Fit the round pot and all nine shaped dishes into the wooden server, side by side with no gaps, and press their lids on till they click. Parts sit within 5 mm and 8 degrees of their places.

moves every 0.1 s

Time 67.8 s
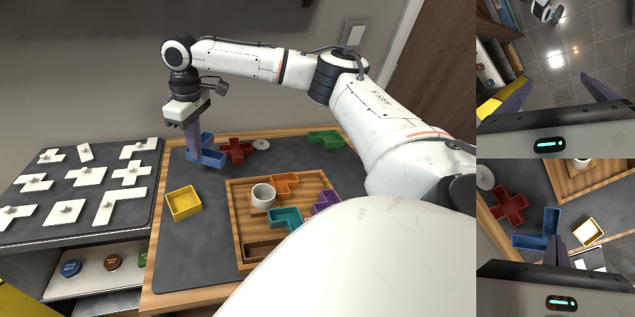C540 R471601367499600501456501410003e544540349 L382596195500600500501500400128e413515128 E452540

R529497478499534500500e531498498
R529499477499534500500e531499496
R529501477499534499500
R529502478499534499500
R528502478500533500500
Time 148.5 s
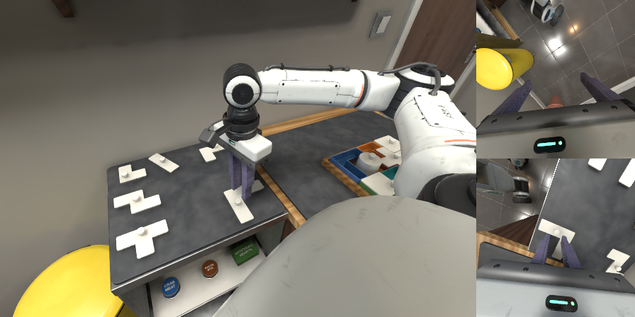C540 R500609342501600500435501576029e574544342 L382596195500600500501500400128e413516128 E452540

R495509498
hold
hold
hold
R500504500
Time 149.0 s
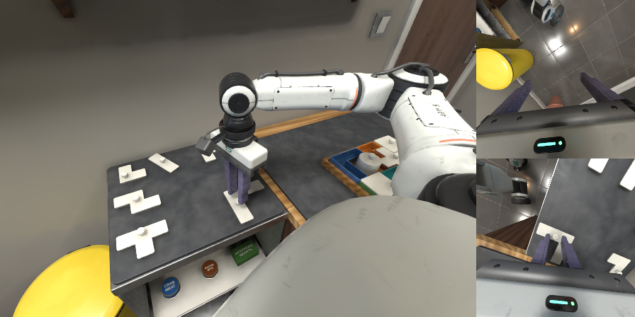C540 R498612341500600500435500576029e573545343 L382596195500600500501500400128e413516128 E452540

R500510500
R500515500
R500516500
R500512500
R501507500
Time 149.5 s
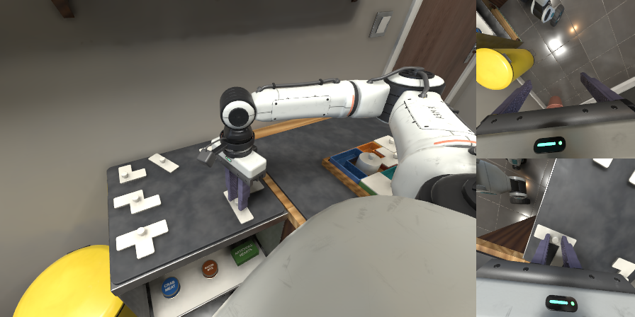C540 R498619341500600500435500576029e573547343 L382596195500600500501500400128e413516128 E452540

hold
hold
hold
R499500500500499500471
hold
R500500500
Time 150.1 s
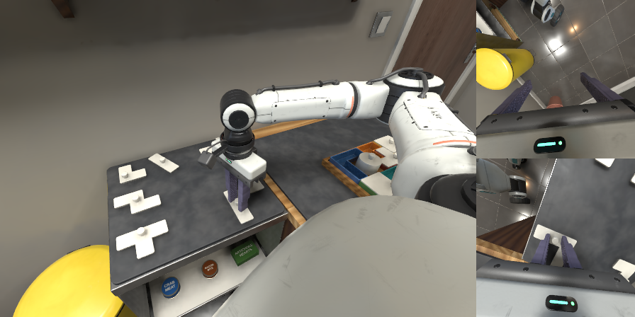C540 R498619342500600500434500575026e573547343 L382596195500600500501500400128e413516128 E452540

hold
hold
hold
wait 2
R501489500
R504477502
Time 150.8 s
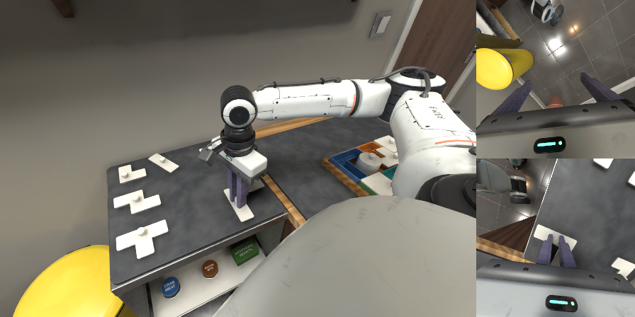C540 R499616342500600500434500575017e574546342 L382596195500600500501500400128e413516128 E452540

R514468507
R525465512
R535471515
R542481518
R546491520
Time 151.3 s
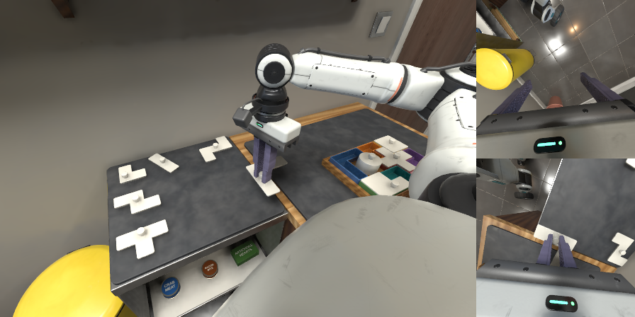C540 R519601351499600500434500575017e591543332 L382596195500600500501500400128e413516128 E452540

R547497520
R547499519
R547500518e526500475
R548500518e523502474
R548500517e520501475
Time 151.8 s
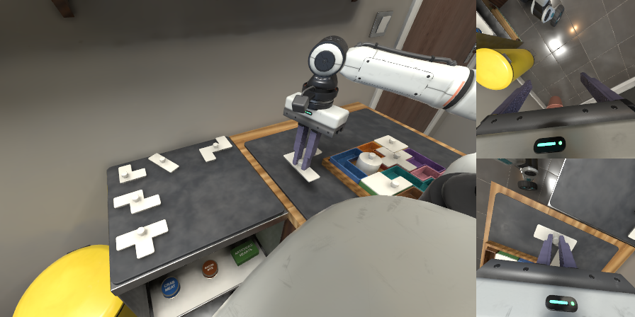C540 R543601360500600500434500575017e604542320 L382595195500600500501500400128e413516128 E452540

R549500516e517501477
R548500516
R548500515
R549501515
R549502514
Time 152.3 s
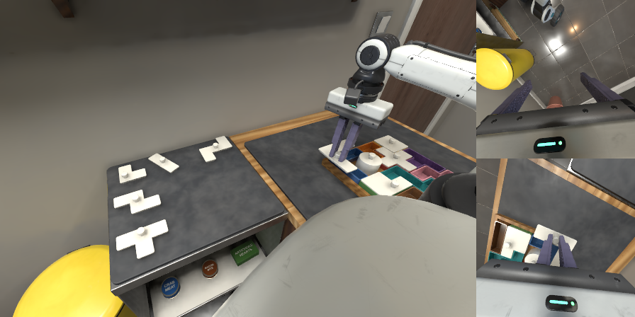C540 R570601368500600500434500575017e612542308 L382595195500600500501500400128e413516128 E452540

R544504512e506502489
R527510507
R510514503
R502510501
hold
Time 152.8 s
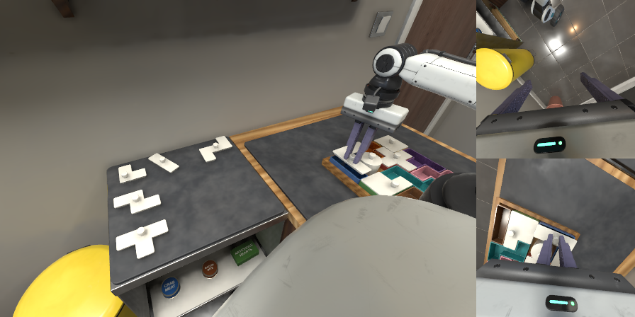C540 R580606371500600500434500575017e613543304 L382595195500600500501500400128e413516128 E452540

hold
hold
hold
R499505500
R499509500
R500509500
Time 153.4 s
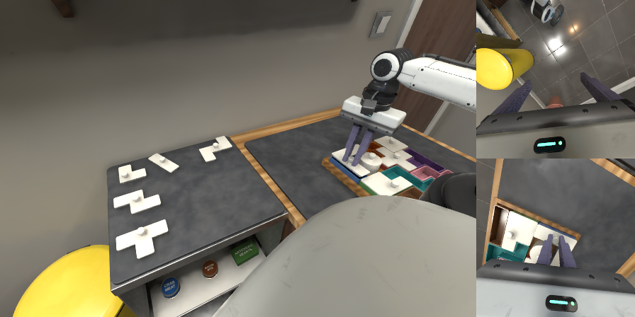C540 R580609371500600500434500575017e613543304 L382595195500600500501500400128e413516128 E452540

R500506500
R500505500
R500505500
R500504500
hold
hold
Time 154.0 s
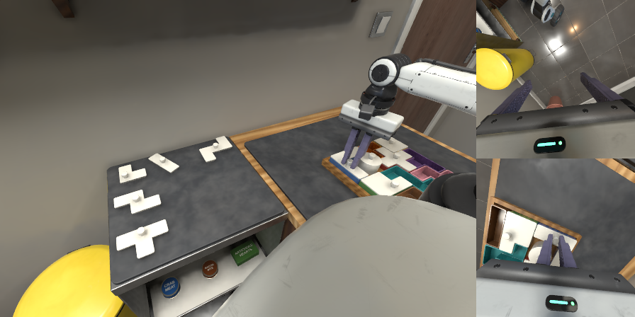C540 R580611371500600500434500575017e613543304 L382596195500600500501500400128e413516128 E452540

R500507500
R500512500
R500512500
hold
R500507500
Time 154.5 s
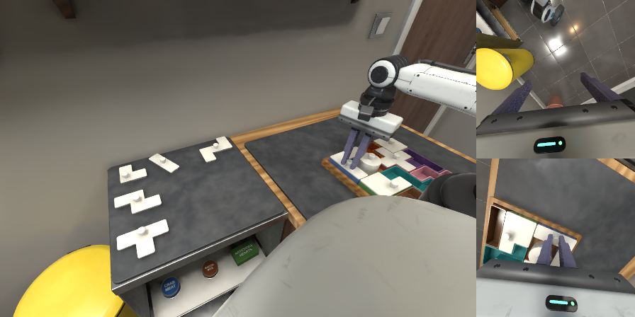C540 R580611372501600501434500575017e614543305 L382596195500600500501500400128e413516129 E452540

R501502499
R500501500
hold
hold
hold
R500510500
